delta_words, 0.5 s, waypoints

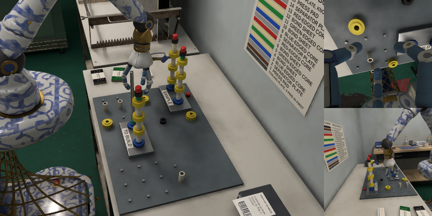R -56 786 992, -6 98 -19, -33 -20 -92, 63, tips 0 -40 147, 35 20 147, -34 19 147. Base. Camera 913, 3 67 74, 100 -4 0

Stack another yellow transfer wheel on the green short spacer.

R right 17 down 63 away 43 tipaway 10 cw 9 tipright 4 open 1t500500500i500500500m500500500
